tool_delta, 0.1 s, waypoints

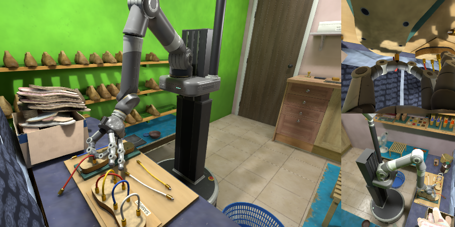R -285 414 587, -36 67 -65, 88 0 -48, 0, tips 0 -14 159, 30 112 167, 0 6 161, -30 112 167. Base. Camera 498, 1 36 93, 100 -3 0

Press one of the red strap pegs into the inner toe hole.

R502499502500500500501t500505497i500504497m500492495r500503498 B500500500
